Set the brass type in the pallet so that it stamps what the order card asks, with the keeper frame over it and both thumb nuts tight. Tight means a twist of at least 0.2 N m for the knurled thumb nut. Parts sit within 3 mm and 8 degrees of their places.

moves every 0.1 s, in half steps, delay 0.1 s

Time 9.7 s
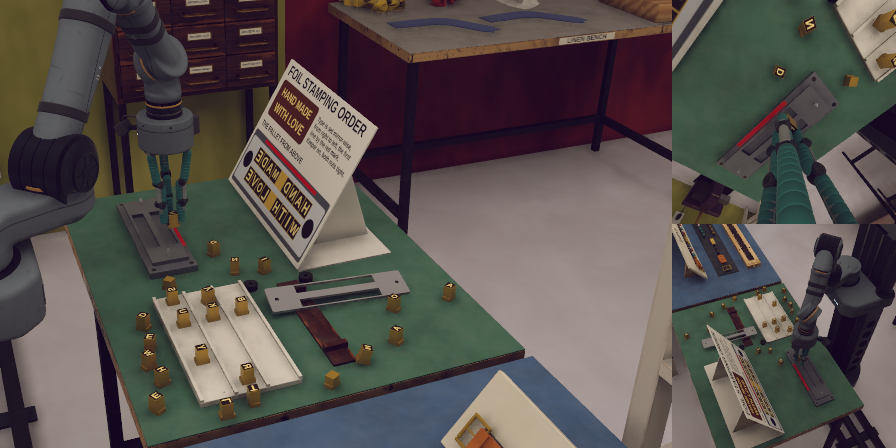C527 R427695635500600500540500408020e414578598

hold
hold
hold
R497508495
R492518494
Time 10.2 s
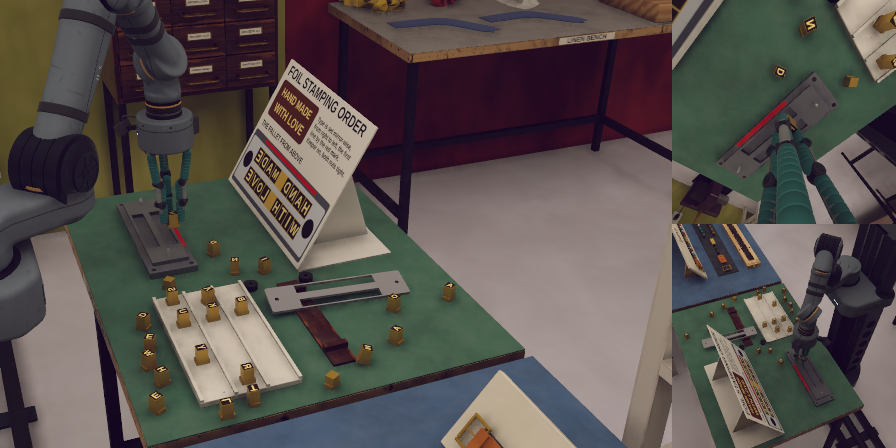C527 R427695635500600500540500409020e414578598

R494524493
R499524496
R501524498
R500522500
R500518500
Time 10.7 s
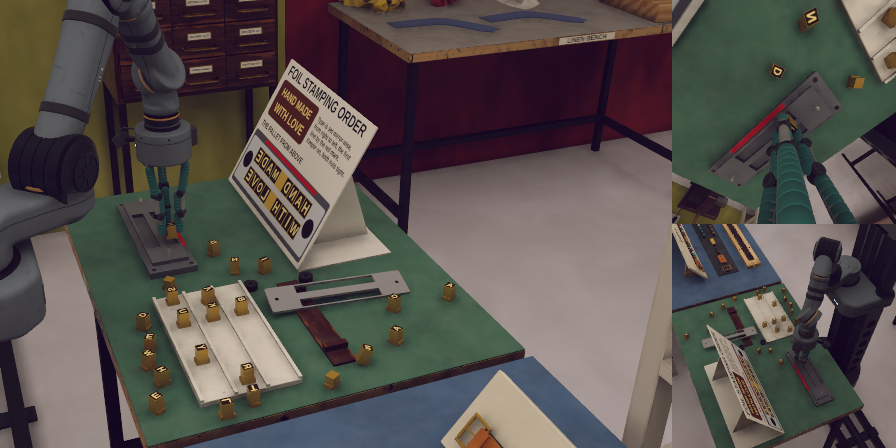C527 R426701633500600500540500409020e415580601

R500514498
R501512498
R503510497
R501506498
hold
